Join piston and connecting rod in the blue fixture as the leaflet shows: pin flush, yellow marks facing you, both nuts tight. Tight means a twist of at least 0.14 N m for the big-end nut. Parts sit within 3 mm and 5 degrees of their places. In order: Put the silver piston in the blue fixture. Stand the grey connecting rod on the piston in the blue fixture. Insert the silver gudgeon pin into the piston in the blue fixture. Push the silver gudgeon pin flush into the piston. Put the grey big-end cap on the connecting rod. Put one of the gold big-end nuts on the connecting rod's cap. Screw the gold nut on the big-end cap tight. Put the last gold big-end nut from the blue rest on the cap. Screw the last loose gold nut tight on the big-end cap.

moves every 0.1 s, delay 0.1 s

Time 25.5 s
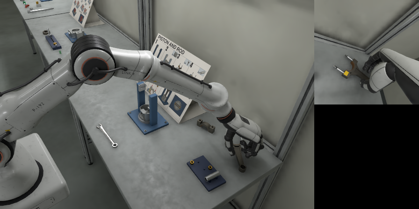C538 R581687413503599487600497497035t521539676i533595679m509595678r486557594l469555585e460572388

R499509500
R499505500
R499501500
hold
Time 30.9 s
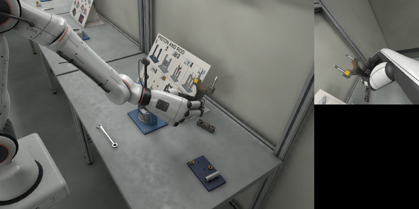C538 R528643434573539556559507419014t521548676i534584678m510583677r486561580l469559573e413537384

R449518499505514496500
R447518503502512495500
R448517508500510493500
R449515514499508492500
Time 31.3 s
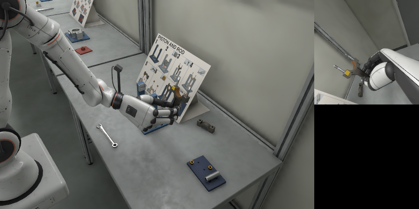C538 R509649434584533544545505411014t521548676i534584678m510583677r486561580l469559573e411540396

R449513519499505491500
R452511525500502489500
R455510530501500488500
R459510535503497488500
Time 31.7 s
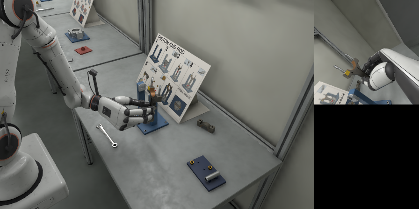C538 R488653443590520538539497408014t521548676i534584678m510583677r486561580l469559573e405549416

R464509537505495489500
R474510536508494491500
R483511533510492493500
R491510523509493496500
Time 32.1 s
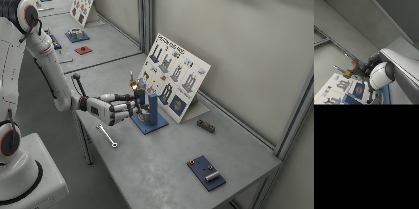C538 R475657459589503545545500411014t520548676i534584678m510583677r486561580l469559572e399560431

R496507515506494499500
R499503508503496500500
R500500502
hold
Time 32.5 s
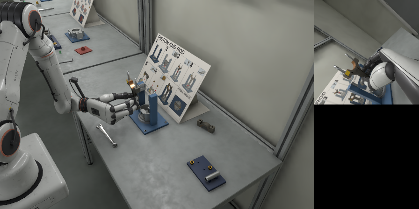C538 R474658464587499550549504413014t520548676i534584678m510583677r486561580l469559572e398563433

hold
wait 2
R500499498
hold
hold
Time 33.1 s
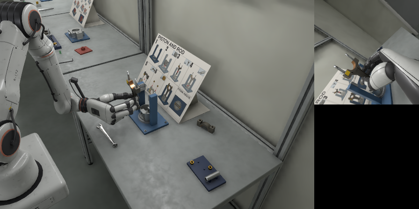C538 R474659463587499550550504413014t520548676i534584678m510583677r486561580l469559573e398563433

hold
R506500502501500501500
R512501505502500501500
R514501506502501501500
R512501505502501502500
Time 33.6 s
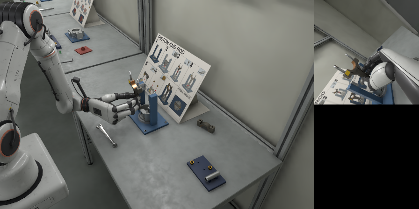C538 R478659465587499550550506413014t520548676i534584678m510583677r486561580l469559572e401564433

R510501505502500502500
R508500504
R506500503
R505500503
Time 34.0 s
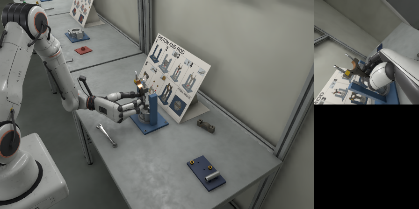C538 R482661468587500549549509413014t520548676i534584678m510583677r486561580l469559573e403565434

R505500502
R504500502
hold
hold
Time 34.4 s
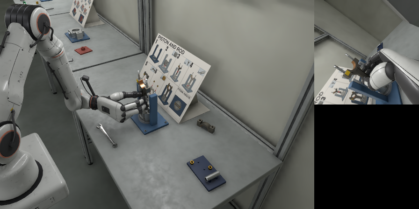C538 R484661469587500549549509413014t520548676i534584678m510583677r486561580l469559572e404566434

hold
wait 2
R500500499
R500501499t507537485m498482491
R501501499500500501500
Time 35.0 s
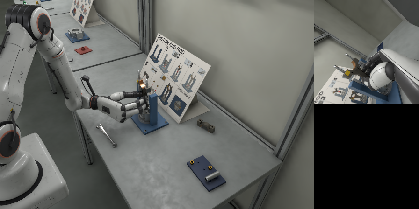C538 R484662469587500549549509413014t520548676i534584678m510583677r486561580l469559573e405566434

R501500499499500502500
R502499499498500504500
R503498500497500505500
R503498500498500504500
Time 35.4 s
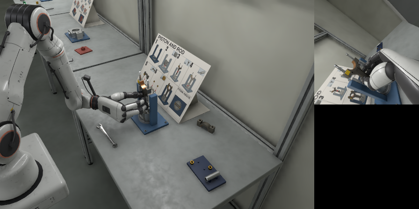C538 R485662470587505549549509413014t521548676i534584678m509583677r486561580l469559572e405564432

R502500499498500503500
R502502498
R502504498
R500499499
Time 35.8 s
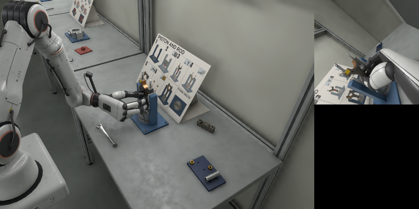C538 R486662470587509549548509413014t523548676i534585678m509583677r486561580l469559572e405563431

hold
hold
hold
hold
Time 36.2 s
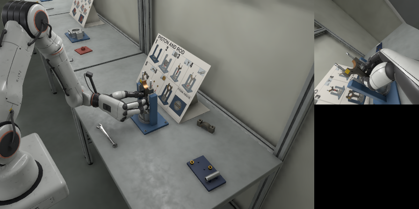C538 R485662470587509549548509413014t522548676i533585678m509583677r486561580l469559572e405562431

Rt504537485i496479492
hold
R500498499
R500497499
R500497500499500500500
R500497500498499500500
R499497500498499500500t503536485m499484492
hold
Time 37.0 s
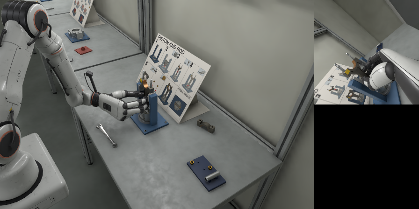C538 R485662470586511549549507413014t522548676i533585678m508583677r486561580l469559572e405562431

hold
hold
hold
R500499498
R500500497500500499500
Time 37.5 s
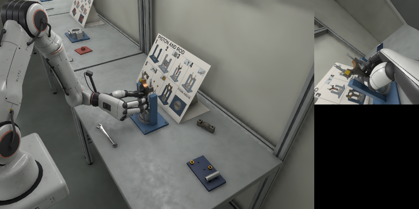C538 R485662470586511549549506413014t521548676i533584678m508583677r486561580l469559573e405562431

R501501497
R501502498
R500502498
R500502498
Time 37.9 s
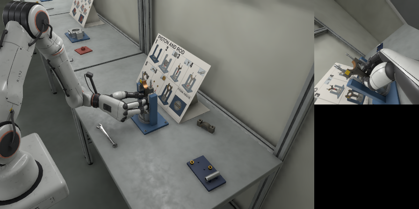C538 R485664470586510549549506413014t521548676i533584678m508583677r486561580l469559573e405563432

R500502498
R501502498
R500503497499500499500
R500503497
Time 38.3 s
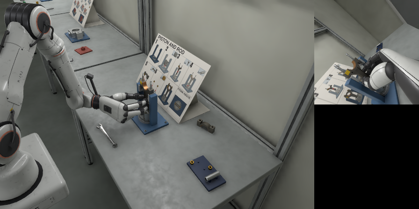C538 R486665469586510549549505413014t521548676i533584678m508583677r486561580l469559572e406565433

R500503498499500499500
R500502498498502499500
R500502499498503499500
R500502499498504499500
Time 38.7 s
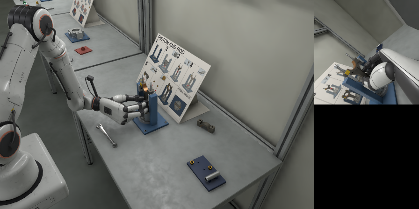C538 R486667469588510547547502412014t521548676i533584678m508583677r486561580l469559572e406567435

R500502499498504499500
R500502499498504498500t503536486
R500502498498503498500
R500502498
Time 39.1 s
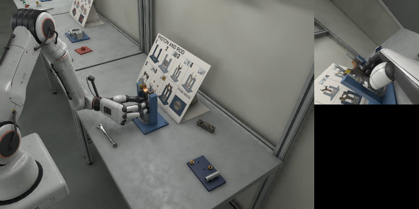C538 R486668469590510542543498410014t521549676i533585678m508584678r486561580l469559573e406570437

R500501498499501499500
R500501498499502499500
hold
R500500498
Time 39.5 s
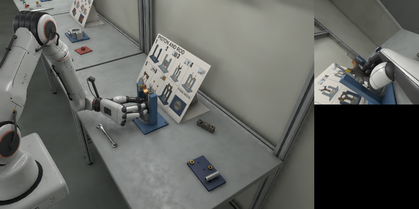C538 R486669469591510541541497409014t521549676i533585678m508584677r486561580l469559572e406572438

hold
hold
R500498499500500500500t502535486i497478491
hold
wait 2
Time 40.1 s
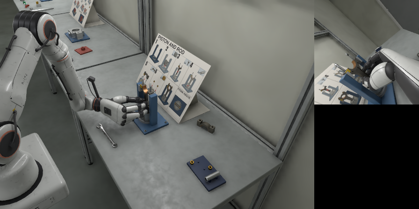C538 R486669469591510541542497409015t521548676i534586678m508584678r486561580l469559572e406571438

R500499499t501528489i497482493m500486493
Rt500511497i499493498m500494498
Rt500499500i500501500m499500500
Rt500499500i500501500m499501500
Rt500499500i500501500m500502500
Rt500498500i500502500
R500499498m500502500
R496499495
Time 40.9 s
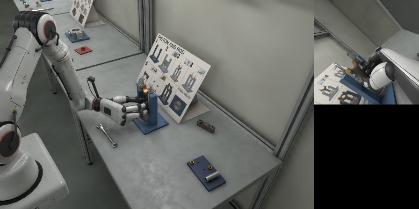C538 R486669469591510541541497409020t521545676i534588678m508586678r486561580l469559572e406572438

R491500492m500502500
R487499491r500499502l500499502
R486497490m501501500r500500504l500500503
R484493489r500499505l500499505
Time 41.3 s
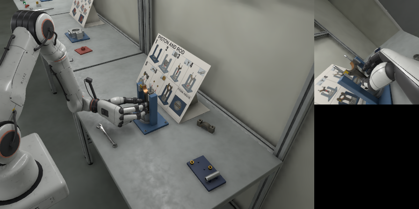C538 R481668466591510541542497409022t521545676i534589678m508588678r486560582l469559574e403570438

R480491486500501500500r500499504l500499505
R476489485r500495506l501497507
R477489485r500497506
R485492490t501499501r500498505l501498504
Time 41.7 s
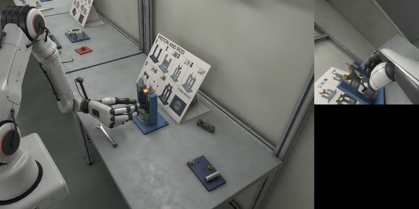C538 R473665461591510541541497409022t521545676i534589678m509588678r486557588l469556581e396565435

Rr500500503l501500502
Rr500500502
R501500499r500501502l501500501
hold
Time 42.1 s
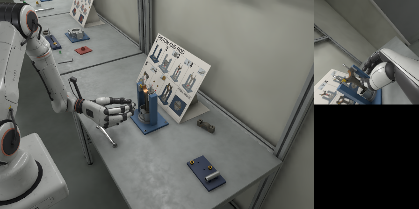C538 R470664459591510540541497409023t521544677i534589678m509588678r486557593l470555585e396564434

Rt500495501i500507502m500497497
Rt499478503i497526504m499482482
Rt500460502i494543501m499474457
Rt500453498i489544496m500480442
